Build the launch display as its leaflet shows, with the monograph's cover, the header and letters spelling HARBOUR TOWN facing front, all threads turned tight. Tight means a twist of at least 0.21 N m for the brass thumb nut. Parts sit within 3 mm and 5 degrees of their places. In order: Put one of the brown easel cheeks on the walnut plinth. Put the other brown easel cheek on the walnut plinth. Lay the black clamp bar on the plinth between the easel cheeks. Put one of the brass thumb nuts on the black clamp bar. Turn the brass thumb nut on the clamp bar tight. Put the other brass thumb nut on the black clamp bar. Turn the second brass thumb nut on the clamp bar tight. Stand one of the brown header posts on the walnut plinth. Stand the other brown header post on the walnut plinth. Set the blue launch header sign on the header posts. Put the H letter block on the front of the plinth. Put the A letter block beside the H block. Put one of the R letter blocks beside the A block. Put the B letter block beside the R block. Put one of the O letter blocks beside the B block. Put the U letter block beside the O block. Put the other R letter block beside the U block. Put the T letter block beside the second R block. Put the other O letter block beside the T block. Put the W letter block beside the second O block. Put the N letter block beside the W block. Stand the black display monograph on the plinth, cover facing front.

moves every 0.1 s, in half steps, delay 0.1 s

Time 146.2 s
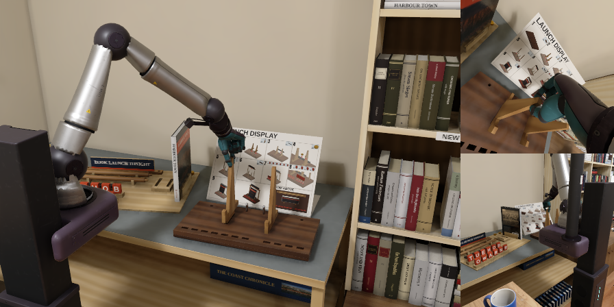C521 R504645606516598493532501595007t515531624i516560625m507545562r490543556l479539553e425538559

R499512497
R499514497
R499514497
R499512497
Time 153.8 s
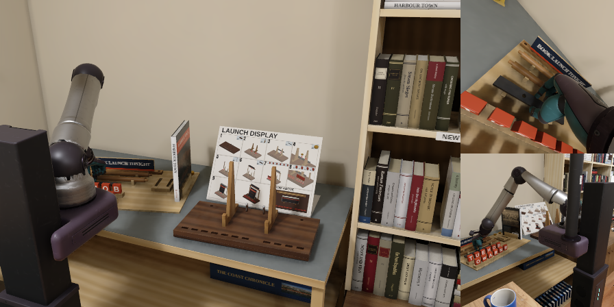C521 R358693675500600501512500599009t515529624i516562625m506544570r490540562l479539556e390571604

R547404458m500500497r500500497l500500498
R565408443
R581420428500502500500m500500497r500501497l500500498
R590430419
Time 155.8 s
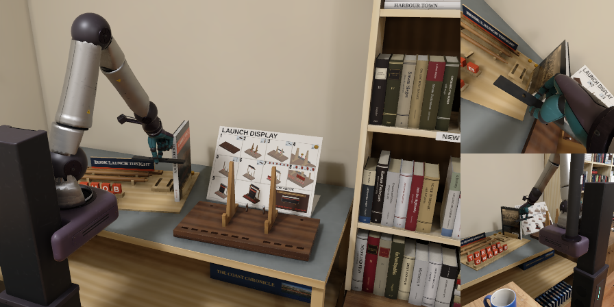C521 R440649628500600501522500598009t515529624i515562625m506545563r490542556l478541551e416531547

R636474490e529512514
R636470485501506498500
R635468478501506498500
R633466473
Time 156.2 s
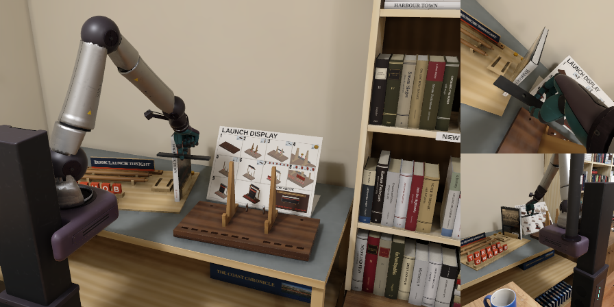C521 R463645627499600500524500597009t515529624i515562625m506545563r490543556l478542551e421533549

R631464467500504500500
R630462465500506500500
R629462462
R628468459500506500500
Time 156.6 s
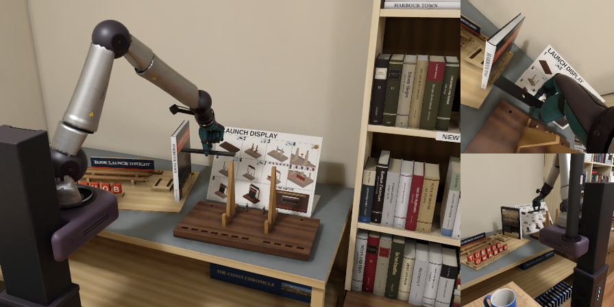C521 R486640622500600501527500596009t515529624i515562625m506545563r490543556l478542551e428536549

R626484459
R620508458500504500500
R609540462501504498500
R594568465501504498500
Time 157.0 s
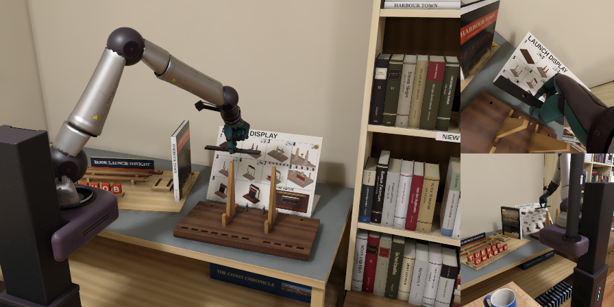C521 R507637616499600500530500596009t515529624i515562625m506545563r490543556l478542551e437541550

R574596476
R556614480
R537628487500502500500
R525630490
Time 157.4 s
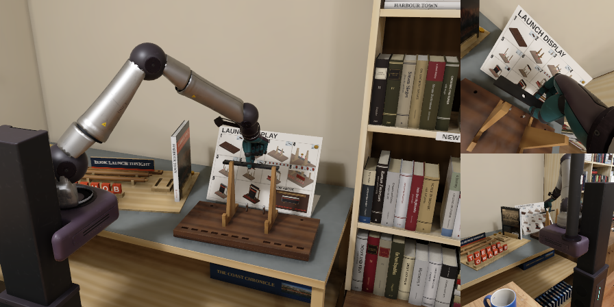C521 R522651611499600500531500595009t515529624i515562625m506545563r490543556l478542551e451552550

R512628493e558574504
R507618495e552570503
R502600496
R499576497
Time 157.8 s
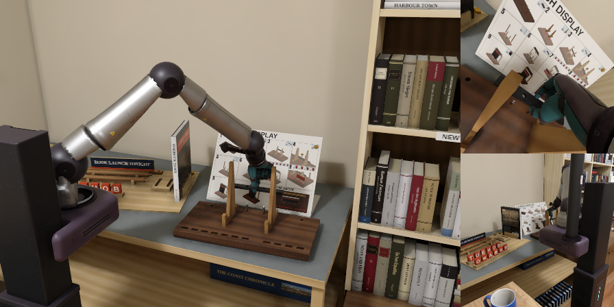C521 R526673610499600500532500595009t515529624i515562625m506545563r490543556l478542551e462564551

R498546499
hold
hold
hold
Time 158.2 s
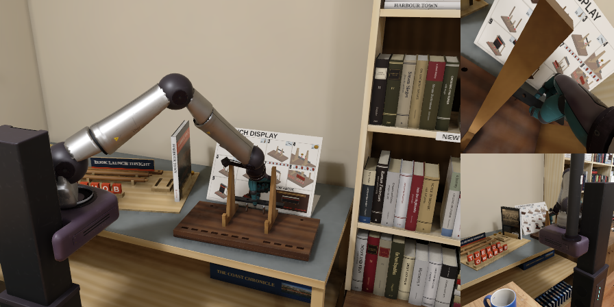C521 R526683610499600500532500595009t515529624i515562625m506545563r490543556l478542551e466570550

R496498498
hold
R496500498
R496502500
R493506501
R496508500
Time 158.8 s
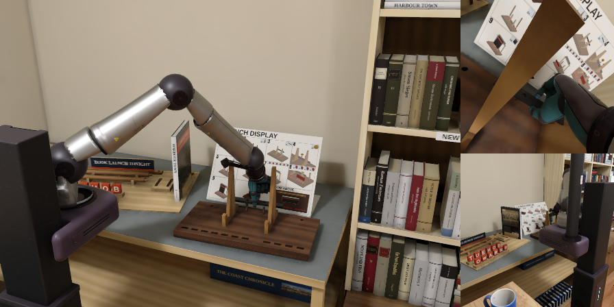C521 R526684610499600500532500595009t515529624i515562625m506545563r490543556l478542551e466571550

R496510500
R498512499
R498512499
R499512497
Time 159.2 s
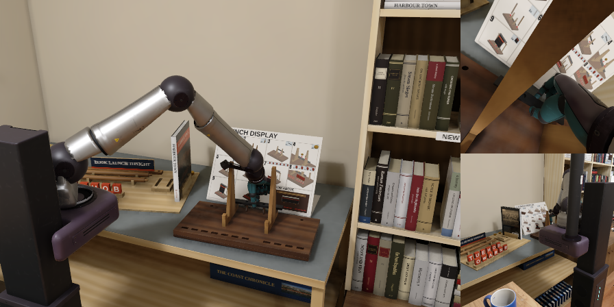C521 R525686610499600500532500595009t515529624i515562625m506545563r490543556l478542551e467572550

R496512498
R496512498
R496510498
R498506499
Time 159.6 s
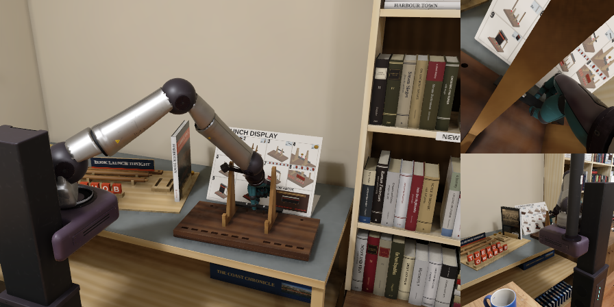C521 R525688610499600500532500595009t515529624i515562625m506545563r490543556l478542551e468574550

hold
R498502499
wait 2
Rt501513496i502488496
R498500499t500503499i500497499
Rt500498500i500502500
R496494498t500497500i500504500
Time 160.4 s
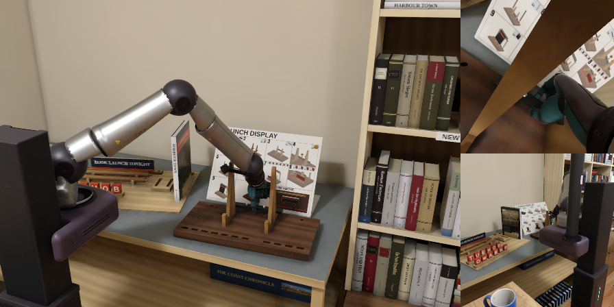C521 R525689610499600500532500595011t515528624i515563625m506545563r490543556l478542551e468574550

R496476498t500494500i500507500m500500501r500500501l500500501
R496450500t500490500i500511500m500499505r500500503l501498503
R489424513t500494500i500508500m500498507r500497505l501497504
R480410528m500498508r500498506l500499504
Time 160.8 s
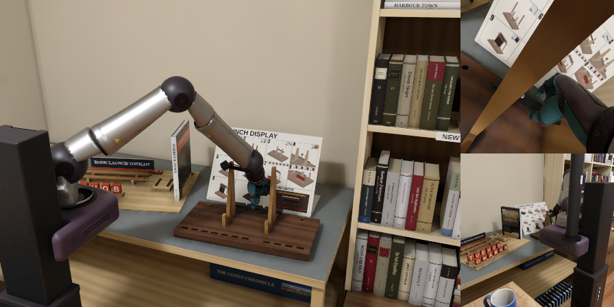C521 R525685611499600501532500595023t515520624i515572625m506544565r490542558l478541553e467572550

R465400550498498499500m500500506r500499503l500500502
R455398567m500501504r500500502l500500502
R448396577m500501503r500500502
R445400582498500499500l500500502
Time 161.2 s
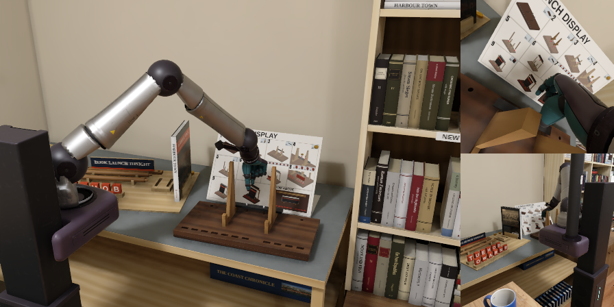C521 R520669619500600500531500595025t515519624i515574625m506544573r490540562l478540556e459562554

R441402585496500500500r500500502e422454556
R439406586r500500502l501500502e422460556
R435408589498498499500r500500502e424466552
R431414589498498499500e429472546
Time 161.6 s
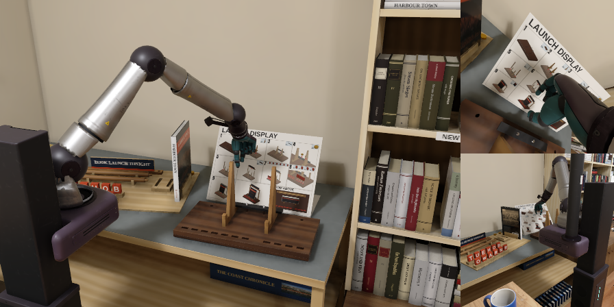C521 R510653633500600498531502595025t515519624i515575625m506544574r490540565l478540558e446553563

R425420591l500499501
R421428591
R415436590498500499500
R408442589
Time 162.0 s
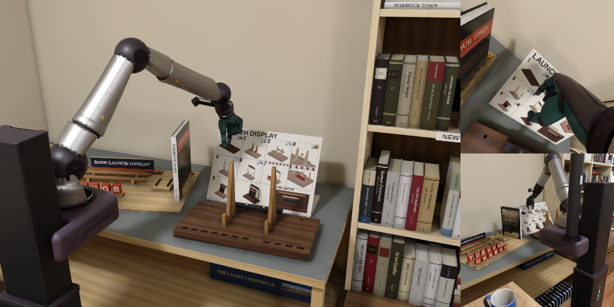C521 R498639649500600497530502595025t515519624i515575625m506544574r490540566l478539560e434549570

R402448588498498499500
R400454587
R397462586
R395468585
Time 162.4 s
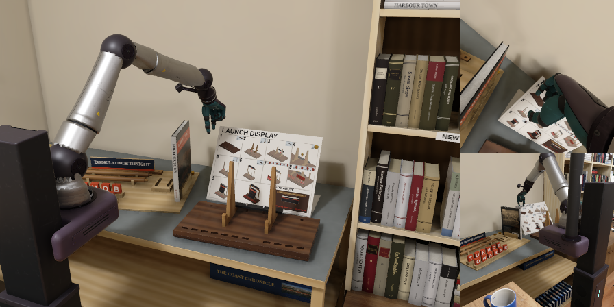C521 R482631664501600496530503595025t515519624i515575625m506544574r490540566l478539560e423547576

R390474585
R389480584499500497500
R388486581
R388490581e434524546
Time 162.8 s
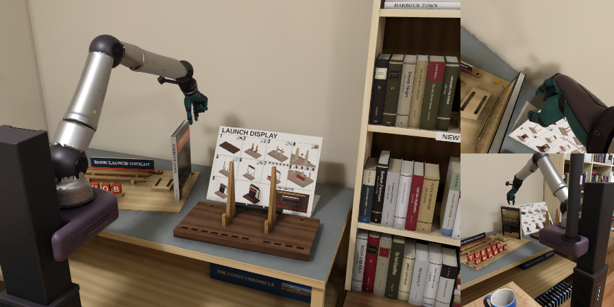C521 R464627679501600496530504595025t515519624i515575625m506544574r490540566l478539560e413548582

R390500582
R393512584
R399530585501500498500
R410550581
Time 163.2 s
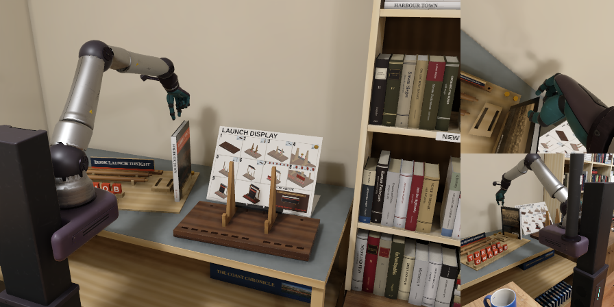C521 R445628693502600495530504595025t515519624i515575625m506544574r490540566l478539560e403552589

R430574573501502498500
R452596563504502497500
R482614547
R504626533
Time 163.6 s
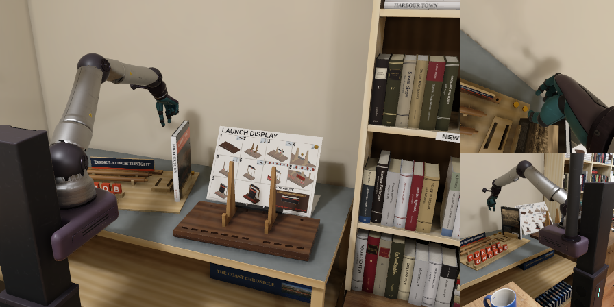C521 R433641706503600496531503595025t515519624i515575625m506544574r490540566l478539560e397563599

R523630522503502499500
R533632514
R537632511502502496500
R538632509
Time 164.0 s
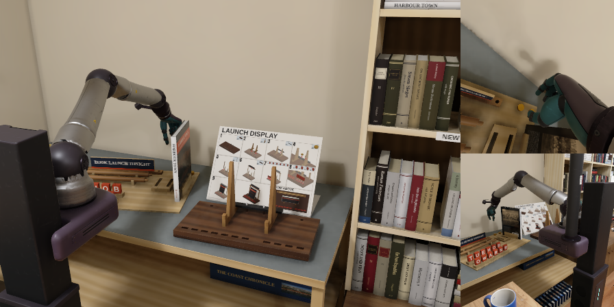C521 R437663710504600496531502595025t515519624i515575625m506544574r490540566l478539560e399577607

R537628507
R533622505503500499500
R525602503
R515580501503500499500
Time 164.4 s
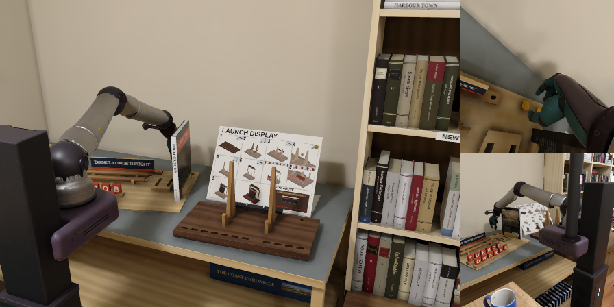C521 R443684712505600497532502595025t515519624i515575625m506544574r490540566l478539560e404592612

R507546499
R504522497
hold
hold
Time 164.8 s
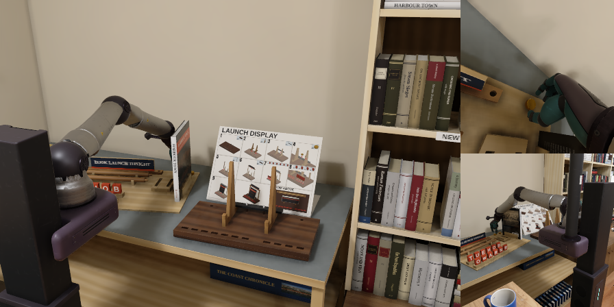C521 R444693713506600497532501595025t515519624i515575625m506544574r490540566l478539560e406600613

hold
R504510497t500505500i500496500
R504522495503502499500
R504526495i500496500
R502520496t500503500i500496500
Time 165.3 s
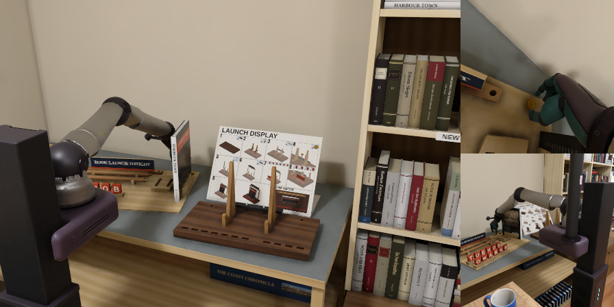C521 R444694713506600498532500595020t515522624i515572625m506544574r490540566l478539560e407602613

R501510498t500503500i500496500
Rt500503500i500496500
Rt500504500i500496500
Rt500504500i500496500
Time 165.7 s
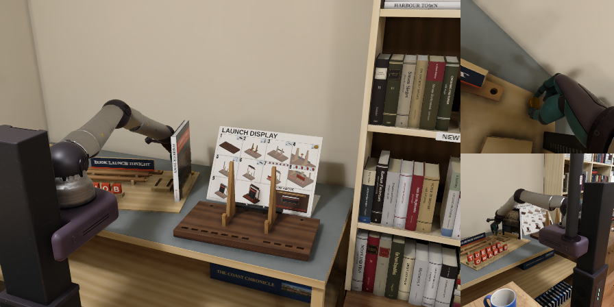C521 R445697713506600498533499595015t515526624i515568625m506544574r490540566l478539560e407604613

Rt500499500i499500500
Rt500506499i500494499m500500499r500500499l501500499
Rt501512497i502488497m500500497r500500497l501500497
Rt502517495i503484495
R500488496t501516495m500500497r500500497l501500497
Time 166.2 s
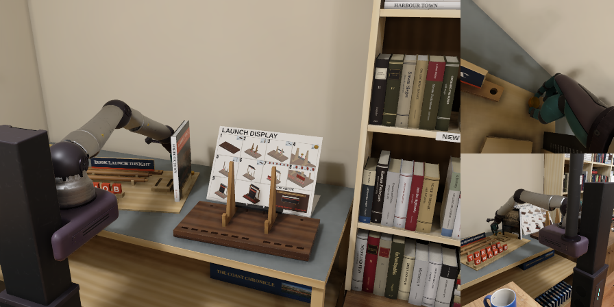C521 R445697713506600498533499595012t515527624i516565625m507544572r490540564l479539558e407604613

R500478496t501518495i502483495m500500497r500500497l501501497
R499466497t501517495m500500497
R501462498m500500497r500500497l500500498
R501470498t502517495m500500497r500501497l500500498
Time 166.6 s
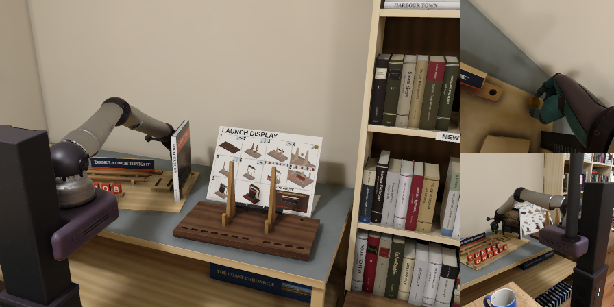C521 R444694713506600499533499595011t515528624i516565625m507544569r490540561l479540555e406601613

hold
R502492496m500500497r500501498l500501498
hold
Rm500500497r500501498
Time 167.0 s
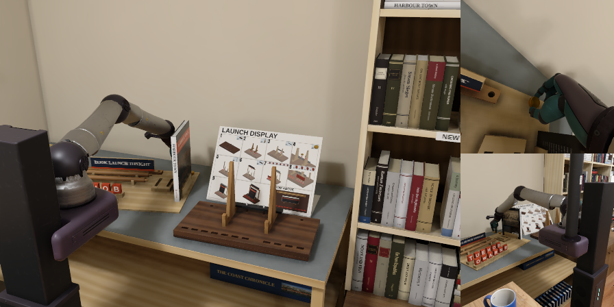C521 R444691713506600498533499595011t515528624i515565625m507544565r490541558l479540552e406599613

hold
R502484496m500501498l500501499
R502456496r499501499
R500426496e492456494
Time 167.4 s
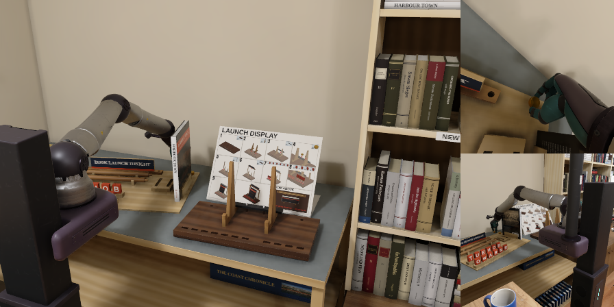C521 R445690713506600498533499595012t515528624i515565625m507545563r490542556l478541551e406599613

R500404496e487444489
R500386496e486438487
R501372494
R499360493499498502500
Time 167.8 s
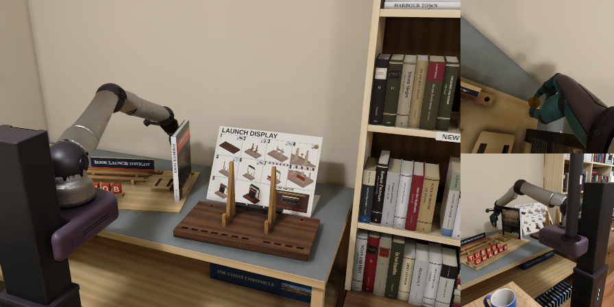C521 R445675712506600499533499595012t515528624i515565625m507545562r490542556l478541551e404589611

R499356488
R498354486500496500500
R498356481
R496360476500496500500
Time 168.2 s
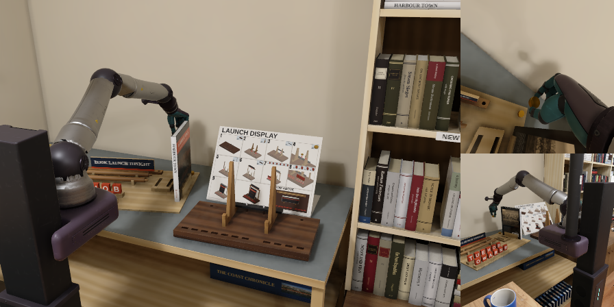C521 R444651711506600499531499595012t515528624i515565625m507545562r490542556l478541551e403576606

R494366466500494500500
R494384453500490500500
R496410438500488500500
R511440421497484501500
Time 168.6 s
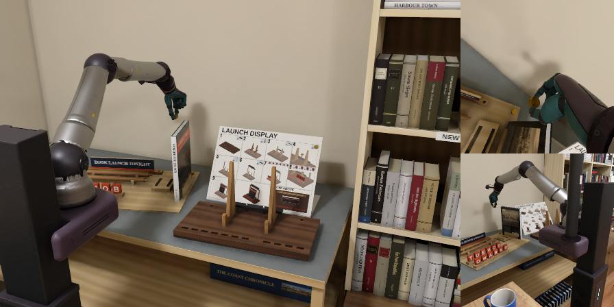C521 R443629705506600499527499596012t515528624i515565625m507545562r490542556l478541551e402563599

R536466406499482502500
R565486398499482502500
R589502398500482500500
R603514405500482500500t503517495r500501500e568476451
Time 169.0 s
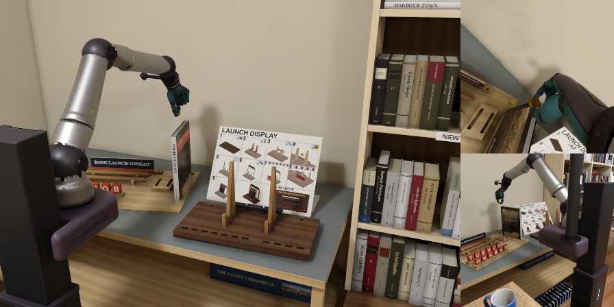C521 R450624690506600499518499598012t515528624i515565625m507545562r490542556l478541551e406551587

R609522411500484500500
R609530411500486500500
R606536409500488500500
R601542404499488502500
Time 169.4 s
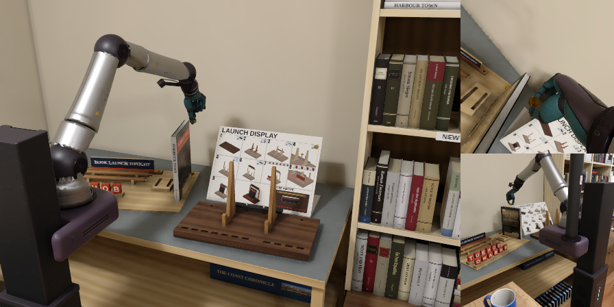C521 R468628676506600500509499600012t516528624i515565625m507545562r490543556l478541551e418547579

R596546402499488502500
R591550399499490502500
R587552398500490500500
R583556396500492500500
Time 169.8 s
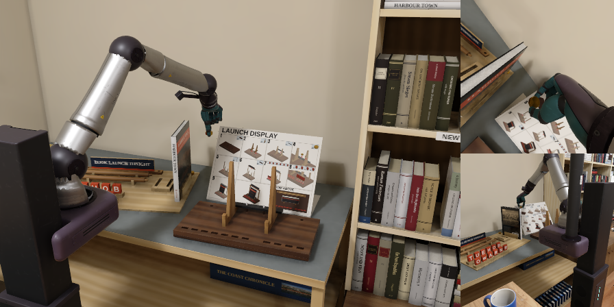C521 R484636659506600500502500600012t516528624i515565625m507545562r490543556l478541551e430548571

R580558394500492500500
R575562394500492500500
R573564393500492500500
R571566394500492500500e562528459
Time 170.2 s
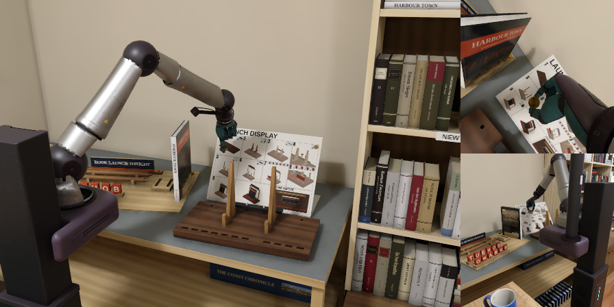C521 R498646642506600500497500600012t516528624i515565625m507545562r490543556l478541551e442550563

R570570396500492500500e561534461
R566574399500492500500e563542461
R565582402500492500500e564550460
R555588413e564556464
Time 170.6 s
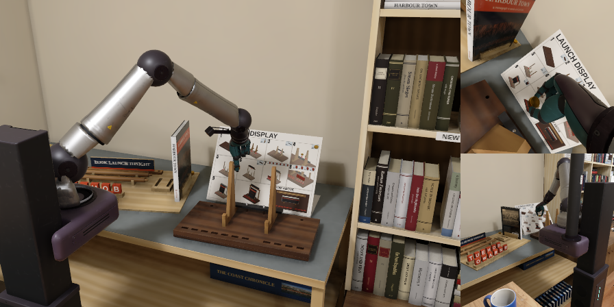C521 R510659625506600500492500600012t516528624i515565625m507545562r490543556l478541551e452555556

R545596429500496500500e560562471
R531594450e551562482
R516584472e539556492
R504562487e526540497
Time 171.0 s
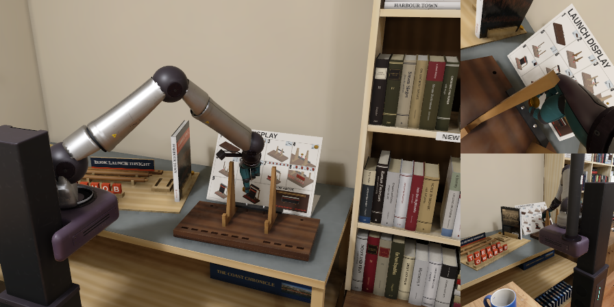C521 R517675614505600501490500599012t516528624i515565625m507545562r490543556l478541551e462565551

R500532496501500498500e513522500
hold
hold
R496500498
